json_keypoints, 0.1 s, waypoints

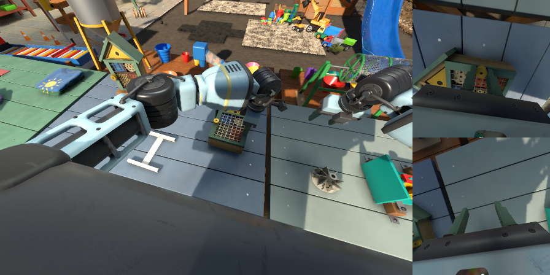R 635 -312 138, 35 -3 -94, -6 -100 1, 59. L 571 -53 77, 0 0 -100, -99 12 0, 23. Base. Head 15 56. Camera 185 19 531, 54 15 -83, 26 -97 0
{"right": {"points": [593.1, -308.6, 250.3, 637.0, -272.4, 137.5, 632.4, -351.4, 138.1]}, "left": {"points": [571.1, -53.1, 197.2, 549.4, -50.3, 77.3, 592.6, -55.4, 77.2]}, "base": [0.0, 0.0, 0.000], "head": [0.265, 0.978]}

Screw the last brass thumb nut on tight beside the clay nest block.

{"right": {"points": [593.4, -308.3, 250.4, 637.2, -272.1, 137.5, 632.6, -351.1, 138.2]}, "left": {"points": [571.2, -52.8, 197.7, 562.6, -47.0, 77.7, 579.6, -58.5, 77.7]}, "base": [0.4, -0.3, 0.000], "head": [0.267, 0.965]}
